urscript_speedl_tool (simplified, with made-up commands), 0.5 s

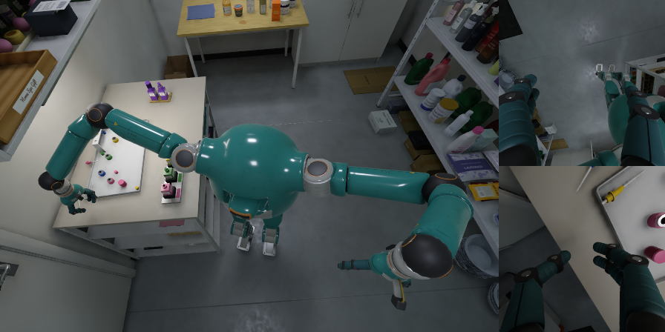R -770 934 391, -11 99 1, 35 3 94, 33, tips 0 -25 145, 12 24 147, -12 25 147. L 287 681 79, 0 100 0, -98 0 22, 126, tips 0 75 145, 12 -74 147, -12 -74 147. Base. Camera 1874, -4 85 52, 100 5 0

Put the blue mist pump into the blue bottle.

right: speedl(in_tool([0.252, 0.058, 0.064, 0.00, 0.04, 1.11]), a=5)
right: rq_move(187)
right: set_thumb([0.000, 0.000, 0.000])
right: set_index([0.000, 0.000, 0.000])
right: set_middle([0.000, 0.000, 0.000])
left: speedl(in_tool([0.000, 0.000, 0.000, 0.00, 0.00, 0.00]), a=5)
left: rq_move(0)
left: set_thumb([0.000, 0.000, 0.000])
left: set_index([0.000, 0.000, 0.000])
left: set_middle([0.000, 0.000, 0.000])
set_base([0.000, 0.000, 0.000])
